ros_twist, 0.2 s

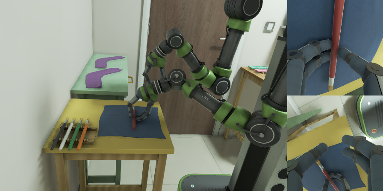R 446 -185 109, 0 0 -100, -96 30 0, 23, tips 0 -21 145, 12 19 146, -12 19 146. L 539 -12 23, 43 0 -90, 90 0 43, 7, tips 0 11 145, 12 -13 146, -12 -13 146. Base. Camera 580 752 465, -9 -91 -41, -100 6 8

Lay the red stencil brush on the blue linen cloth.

right_twist: {linear: {x: 0.000, y: 0.000, z: 0.000}, angular: {x: 0.00, y: 0.00, z: 0.00}}
right_gripper: {position: 0.024}
right_thumb: {thumb_x: 0.000, thumb_y: 0.000, thumb_z: 0.000}
right_index: {index_x: 0.000, index_y: 0.000, index_z: 0.000}
right_middle: {middle_x: 0.000, middle_y: 0.000, middle_z: 0.000}
left_twist: {linear: {x: 0.006, y: -0.004, z: 0.009}, angular: {x: 0.00, y: 0.00, z: 0.00}}
left_gripper: {position: 0.009}
left_thumb: {thumb_x: 0.000, thumb_y: 0.025, thumb_z: 0.005}
left_index: {index_x: 0.000, index_y: -0.025, index_z: 0.005}
left_middle: {middle_x: 0.000, middle_y: -0.025, middle_z: 0.005}
cmd_vel: {linear: {x: 0.000, y: 0.000}, angular: {z: 0.00}}
